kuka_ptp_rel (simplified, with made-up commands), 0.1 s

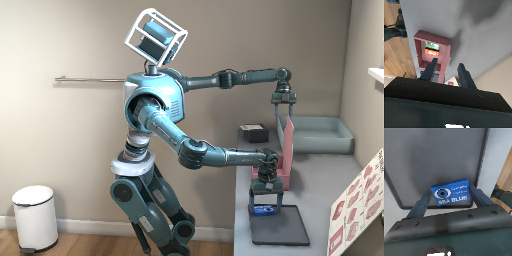R joints 68 50 -81 82 78 -79 -72, 507 -314 819, 0 1 -100, -97 -25 0, 93. L joints 90 30 -78 56 102 -89 -60, 610 179 1031, 2 -37 -93, 100 5 1, 50. Torso joints 390. Base. Camera 389 -1756 1599, -10 95 -31, 99 11 0

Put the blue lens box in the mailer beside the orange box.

R: PTP_REL {A1 0.00, A2 -0.06, A3 -0.02, A4 -0.08, A5 0.00, A6 -0.02, A7 -0.05}
R: GRIP(90.3)
